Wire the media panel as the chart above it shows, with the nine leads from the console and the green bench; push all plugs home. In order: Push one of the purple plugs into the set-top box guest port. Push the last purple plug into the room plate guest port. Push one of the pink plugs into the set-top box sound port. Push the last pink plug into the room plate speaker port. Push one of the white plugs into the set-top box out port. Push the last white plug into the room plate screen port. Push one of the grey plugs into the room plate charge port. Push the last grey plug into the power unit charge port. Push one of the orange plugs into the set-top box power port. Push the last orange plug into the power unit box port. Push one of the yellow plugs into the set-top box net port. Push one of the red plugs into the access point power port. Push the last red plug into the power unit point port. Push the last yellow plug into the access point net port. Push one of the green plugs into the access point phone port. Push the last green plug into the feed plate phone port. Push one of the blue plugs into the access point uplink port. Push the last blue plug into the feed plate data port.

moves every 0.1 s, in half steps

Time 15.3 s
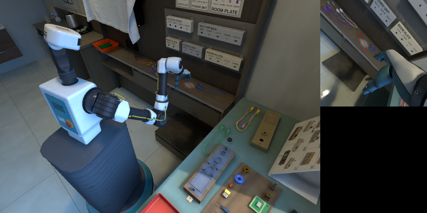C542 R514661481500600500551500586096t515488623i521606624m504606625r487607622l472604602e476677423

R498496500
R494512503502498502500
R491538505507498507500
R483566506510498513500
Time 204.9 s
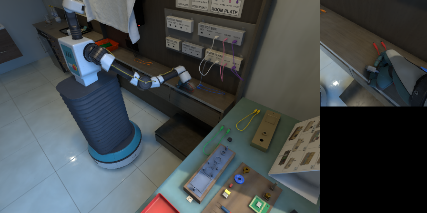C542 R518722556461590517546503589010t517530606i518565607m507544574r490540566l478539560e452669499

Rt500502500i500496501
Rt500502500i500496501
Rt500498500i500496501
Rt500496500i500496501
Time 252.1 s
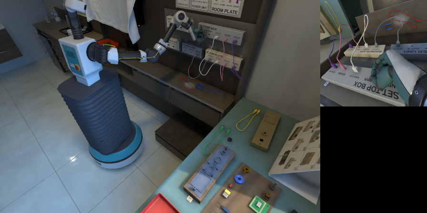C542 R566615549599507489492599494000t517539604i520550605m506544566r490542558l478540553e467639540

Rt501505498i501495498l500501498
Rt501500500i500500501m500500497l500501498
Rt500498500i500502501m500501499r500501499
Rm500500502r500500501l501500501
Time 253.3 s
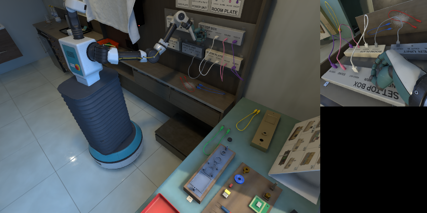C542 R566615549599507489492599494000t518539605i520550606m507544563r490543556l478542551e467639540

Rt500499500m500500502r500499502l501499502
Rt501502499i501498499m500499504r500499503l501499503
Rt501508496i502493495
Rt502514492i503488491m500500501
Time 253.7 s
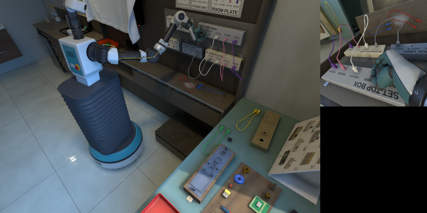C542 R566615549599507489492599494000t518539604i520549606m507544566r490542559l479541553e467639540

Rt501511494i502491494m500501497r500501498l500501498
Rt501505497i502496497m500500497
Rt500500499i501500500m500500497r500501497
Rt500498500i499502501m500501499l500501499
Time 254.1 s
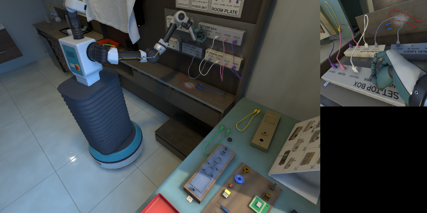C542 R566615549599507489492599494000t517539604i522550606m507544563r490543556l478542551e467639540

Rt500498501m500501501r500500501l500500501
Rm500500503r500499502l501499502
Rt500504498i500496498m500499504r500499503l501498503
Rt502511494i502491494
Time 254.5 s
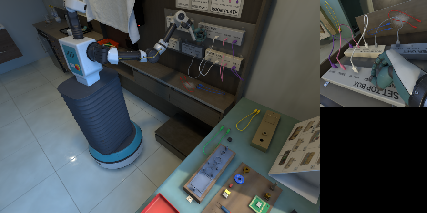C542 R566615549599507489492599494000t517538605i520551606m507544565r490542558l479541553e467639540

Rt502514492i503488492m500500499r499500500l500501500
Rt501509495i502492495m500500497r500501497l500501498
R492496499t501506497i501495497m500500498r500500498
R471496493t501501499i501502499m500500502r500499501l501499501
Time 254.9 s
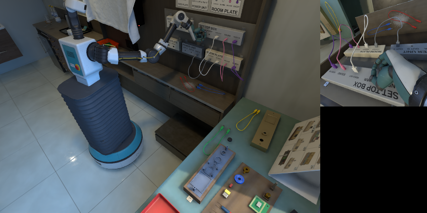C542 R566615549599507489492599494000t517539604i520549606m507544564r490543557l478541552e467639540

R448498488t500492501i499512502m500497504r500498505l501497503
R433510494498500498500t500488501i498519502m500500507r500499508l500499504
R426526508496500496500t499487502m500500506r500499506l500499503
R427550532494500497500t499493501m499501506r500500504l500499503
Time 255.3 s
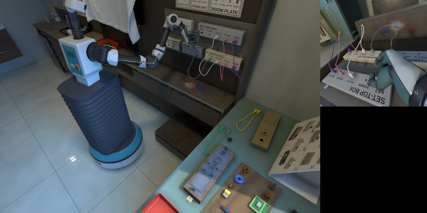C542 R554618549599506489494599492012t517528605i518566607m507543571r490540564l479539556e465649535

R431572548i499502500l500500502
R434590554r500500501l500500502
R437596547502502502500t500501500i499499500
R438602537507504505500i500499500l501500502
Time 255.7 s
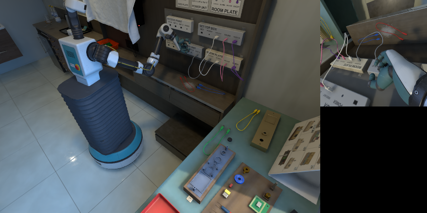C542 R539638560599506488493599491015t517526606i517568608m506543574r490540566l478539559e456665537

R439604529509504509500
R440608521512506513500
R443608513514508515500i500499500
R444610502514510517500
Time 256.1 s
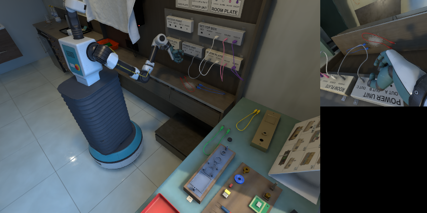C542 R529659563598514485486599499014t517527606i517568608m506543574r490540566l479539560e445678534

R447610494512512517500
R450608482508512517500
R450608471504514518500
R457602457498514516500
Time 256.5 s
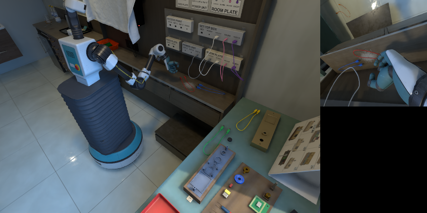C542 R517685559593528476473596507013t517527606i517567608m506543574r490540566l479539560e436687525

R461598444493516513500
R471588425485514510500
R480576412476512505500
R492560398466506500500
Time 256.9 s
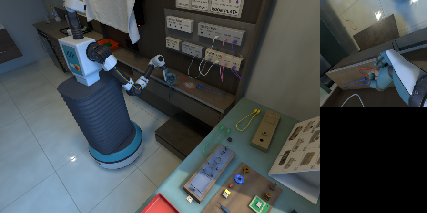C542 R512703542589529464468595497013t517527606i517567608m506543574r490540566l479539560e430691512

R504540391457500495500
R514516394450494490500
R519500401446490488500
R517488422452490489500
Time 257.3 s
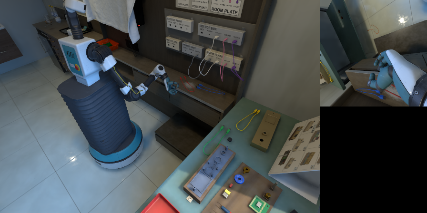C542 R515707523591512461474591468013t517527606i517567608m506543574r490540566l479539560e428691496

R514484444463490492500
R507488471477494497500
hold
hold
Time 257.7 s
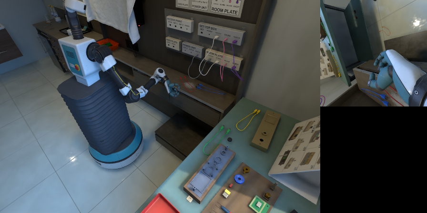C542 R517704515593502464479584451013t517527606i517567608m506543574r490540566l479539560e428689491

hold
hold
hold
R500498500
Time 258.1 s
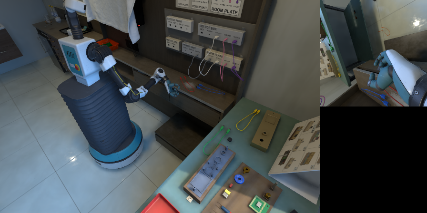C542 R517705516593502464479585451013t517527606i517567608m506543574r490540566l479539560e428690491

hold
hold
hold
hold
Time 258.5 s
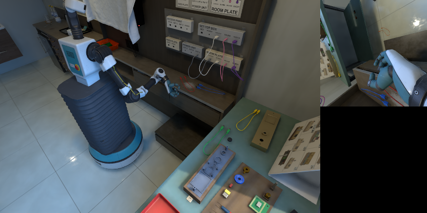C542 R517705516593502464479585451013t517527606i517567608m506543574r490540566l479539560e428690491

hold
hold
hold
hold
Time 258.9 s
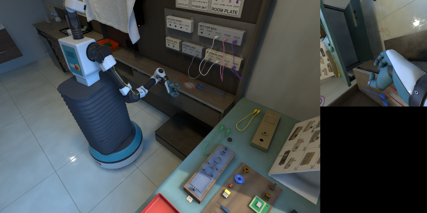C542 R517705516593502464479585451013t517527606i517567608m506543574r490540566l479539560e428690491

hold
hold
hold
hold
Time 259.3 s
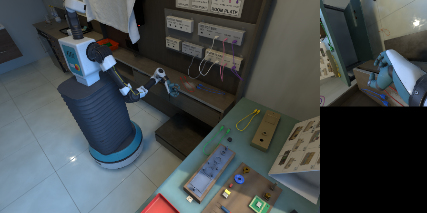C542 R517705516593502464479585451013t517527606i517567608m506543574r490540566l479539560e428690491

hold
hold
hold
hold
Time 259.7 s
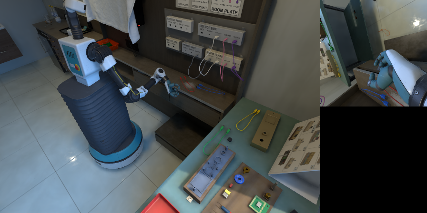C542 R517705516593502464479585451013t517527606i517567608m506543574r490540566l479539560e428690491

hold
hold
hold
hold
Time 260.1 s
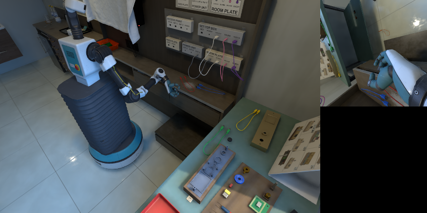C542 R517705516593502464479585451013t517527606i517567608m506543574r490540566l479539560e428690491

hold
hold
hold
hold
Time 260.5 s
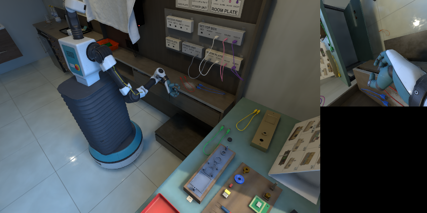C542 R517705516593502464479585451013t517527606i517567608m506543574r490540566l479539560e428690491

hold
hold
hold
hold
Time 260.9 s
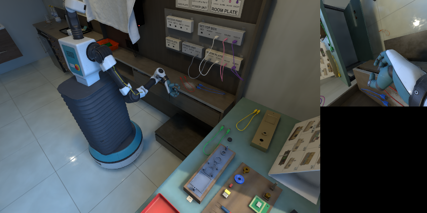C542 R517705516593502464479585451013t517527606i517567608m506543574r490540566l479539560e428690491

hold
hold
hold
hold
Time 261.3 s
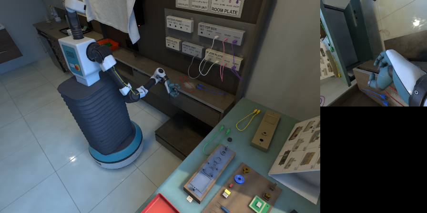C542 R517705516593502464479585451013t517527606i517567608m506543574r490540566l479539560e428690491

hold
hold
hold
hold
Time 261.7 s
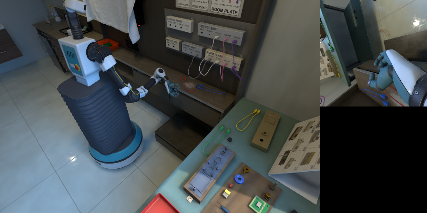C542 R517705516593502464479585451013t517527606i517567608m506543574r490540566l479539560e428690491

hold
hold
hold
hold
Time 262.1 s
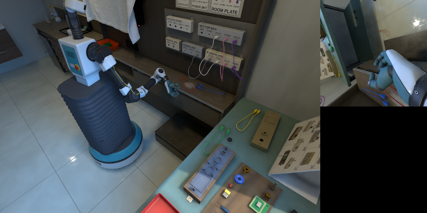C542 R517705516593502464479585451013t517527606i517567608m506543574r490540566l479539560e428690491

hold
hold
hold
Rt501499502i500501503
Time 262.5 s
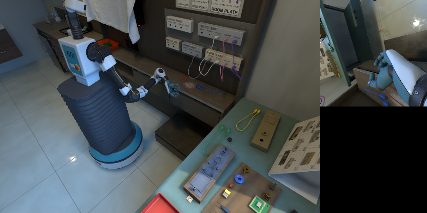C542 R517705516593502464479585451013t517527606i517567608m506543574r490540566l479539560e428690491

Rt501493510i498509512
Rt502479518i497524517
Rt501468515i498532512
Rt499471506i500526503
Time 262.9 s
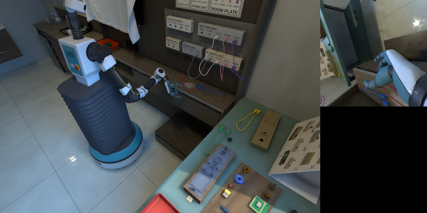C542 R517705516593502464479585451055t519500625i514598626m506543574r490540566l479539560e428690491

Rt497483499i501513498
Rt497492498
hold
hold
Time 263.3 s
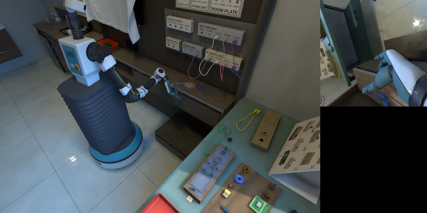C542 R517705516593502464479585451069t515488623i515602625m506543574r490540566l479539560e428690491

hold
R498498500
R498504500502498500500
R498512502506498501500
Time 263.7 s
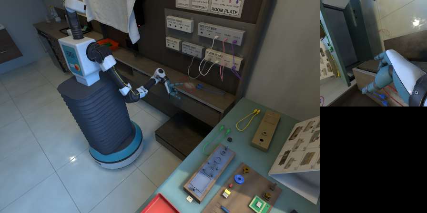C542 R517705516593503464479585451069t515488623i515602625m506543574r490540566l479539560e428690491

R496524504509496505500
R497536506511496509500
R493548507515494512500
R489558509522494514500
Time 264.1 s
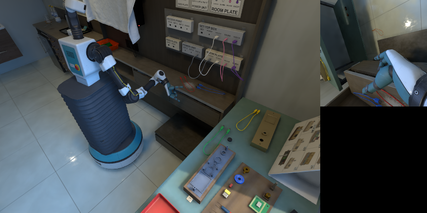C542 R517715517594512468475588459069t515488623i515602625m506543574r490540566l479539560e427690490

R485566512524494515500
R479576512528494517500
R472586515533496520500
R462594516537498524500
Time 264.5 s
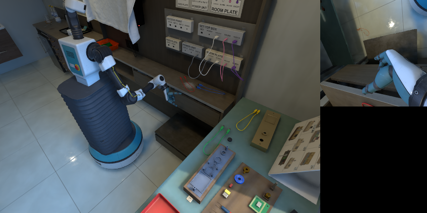C542 R512733520592530475464590477069t515488623i515602625m506543574r490540566l479539560e424690487

R454596519539500526500
R444598522543504527500
R434598524548508529500
R424598525550514531500
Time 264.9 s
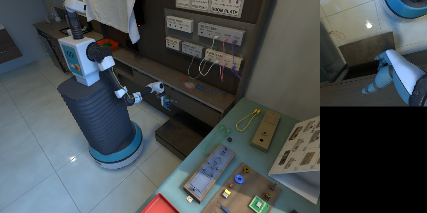C542 R500754525583553485447585507069t515488623i515602625m506543574r490540566l479539560e419690482

R416592526550520533500
R408586527552524536500
R404576527554530536500
R402566525552536536500
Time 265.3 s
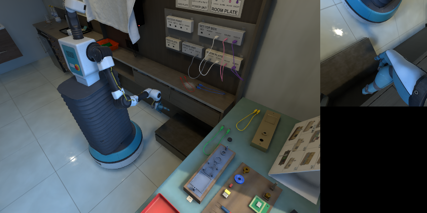C542 R483771530568573493435564541070t515488623i515602625m506543574r490540566l479539560e414690477

R402554523553544538500
R406544521551548539500
R411534516549554539500
R419524513545558539500
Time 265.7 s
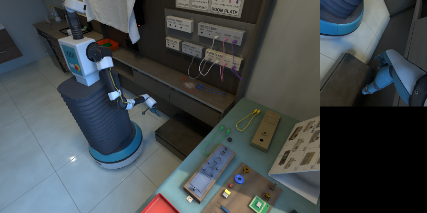C542 R463782535545589503444526578070t515488623i515602625m506543574r490540566l479539560e408688471

R426516508541564540500
R438512501539566538500
R447508492534568536500
R456506483530570535500
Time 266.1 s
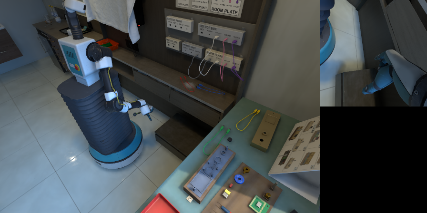C542 R448786535521597514491488599070t515488623i515602625m506543574r490540566l479539560e403685465

R463506476526572535500
R468506467522572534500
R473506461518570532500
R477506454513570529500
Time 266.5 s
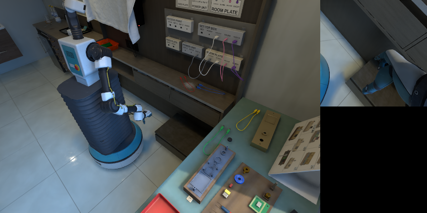C542 R442787529508597521538478590070t515488623i515602625m506543574r490540566l479539560e398682460

R480506450511568527500
R480508446507564525500
R479510442505560524500
R479510440502558522500
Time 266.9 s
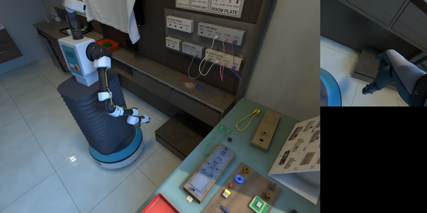C542 R438790518501597525577484561070t515488623i515602625m506543574r490540566l479539560e393679456

R477510440500554520500
R478508446500548516500
R478508450500542514500
R481506454497536512500
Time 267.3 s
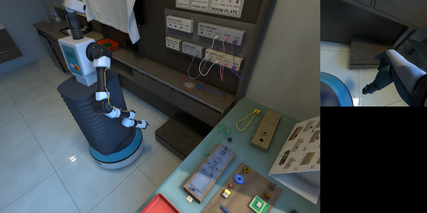C542 R433792506498597526595494530070t515488623i515602625m506543574r490540566l479539560e390676453

R483504460497530510500
R484502468497526508500
R485502476497520506500
R490500485498512504500
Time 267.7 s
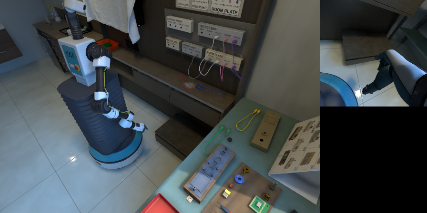C542 R430793499496597525599501511070t515488623i515602625m506543574r490540566l479539560e388675452

R495500491498506502500
hold
hold
R500496502500500500500
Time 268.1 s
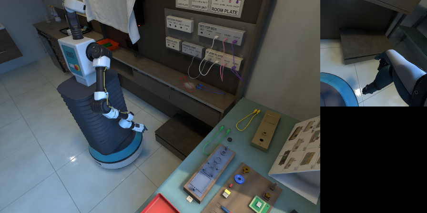C542 R429793497496597524600502508070t515488623i515603625m506543574r490540566l479539560e388675452

hold
hold
R500498502
B500499500
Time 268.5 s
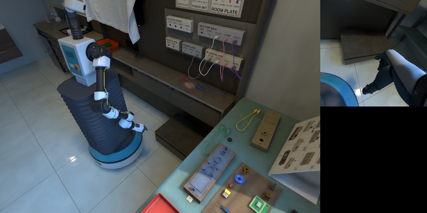C542 R429793497496597524600502508070t515488623i515603625m506543574r490540566l479539560e388674452

B500495498
B500490496
B499485495
B499480493
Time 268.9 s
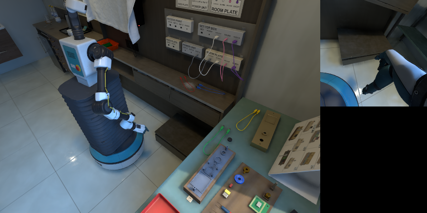C542 R433793493496597524600502507070t515488623i515603625m506543574r490540566l479539560e391675449

B499476491
B499472490
B498467489
B498462487
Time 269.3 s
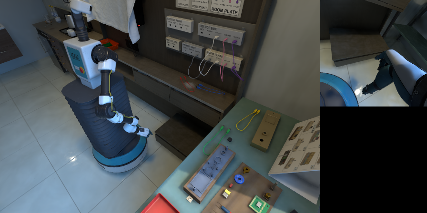C542 R442793483497597524600502504070t515488623i515603625m506543574r490540566l479539560e398675441

B498459485
B498457484
B498455484
B498451483
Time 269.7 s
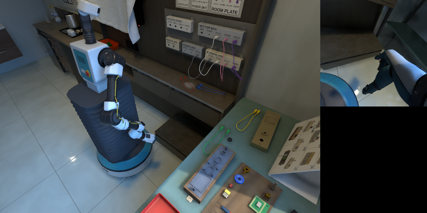C542 R455793466498597524600502499070t515488623i515603624m506543574r490540566l479539560e409675427

B497450482
B497449482
B497449482
B497448481
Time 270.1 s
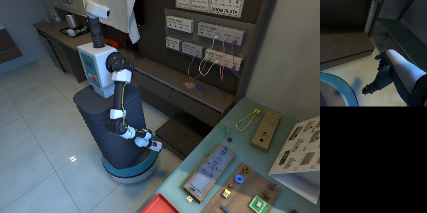C542 R469793446500597525600502493070t515488623i515603624m506543574r490540566l479539560e421674410

B497449481
B498450482
B498451483
B497452483
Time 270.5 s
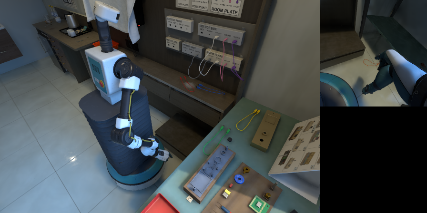C542 R482793427501597525599502488070t515488623i515604624m506543574r490540566l479539560e431674393

B497455484
B498457485
B499461486
B499465487
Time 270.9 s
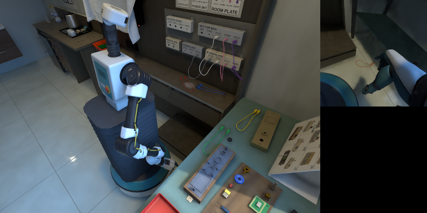C542 R492793410502597525599502483070t515488623i515604624m506543574r490540566l479539560e440674377

B498469489
B498473490
B499478492
B500482494
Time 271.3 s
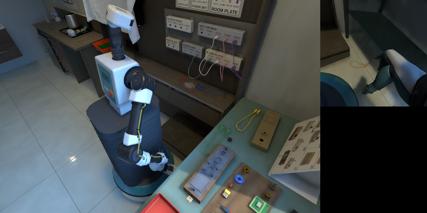C542 R497793399503597525598502480070t515488623i515604624m506543574r490540566l479539560e444674367

B500487495
B499492497
hold
hold
